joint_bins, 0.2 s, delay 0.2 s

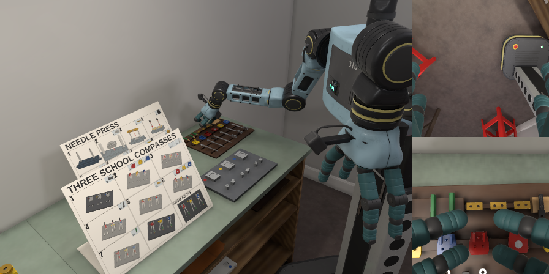R joints -1 26 26 84 11 -67 117, 431 -596 65, 32 -39 -87, -77 -63 0, 20, tips 19 -18 109, 19 18 109, -19 19 109, -19 -19 109. L joints 20 120 -6 105 -59 97 -80, 352 447 468, 0 0 -100, 0 -100 0, 112, tips 19 66 131, 19 -66 131, -19 -66 131, -19 66 131. Torso joints 794. Base. Camera 622 794 814, -12 -85 -51, -98 17 -5

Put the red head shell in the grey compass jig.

129 128 127 125 128 131 127 45 128 128 128 128 128 128 128 128 128 128 128 128 128 128 128 128 128 128 128 255 128 128 128 128 128 128 128 128 128 128 128 128 128 128 128 128
